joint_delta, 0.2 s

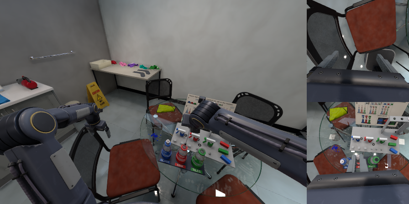R joints -18 3 16 109 -46 58 57, 442 -133 359, 56 -7 -83, -12 -99 0, 9. L joints 18 22 -6 90 -18 61 -16, 445 422 182, 0 0 -100, 0 -100 0, 110. Torso joints 478. Base. Camera 60 12 759, 81 11 -57, 13 -99 0

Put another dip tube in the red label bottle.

R503497499501506495492497 B500500500
